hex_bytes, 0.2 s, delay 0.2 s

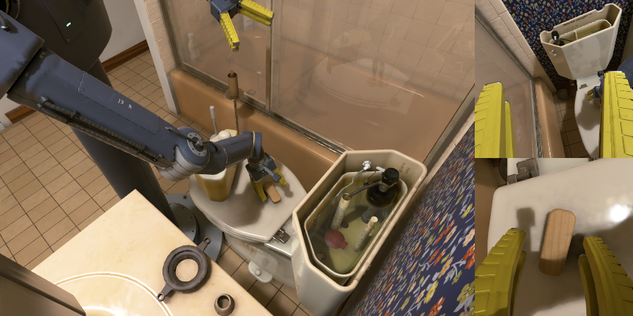R 63 941 621, 31 94 -14, -84 20 -50, 70. L 22 443 842, 64 43 -64, -76 21 -62, 110. Camera 978, -5 77 64, 100 7 0

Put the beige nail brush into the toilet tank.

8057FD817800800800B8E800800800800800800002
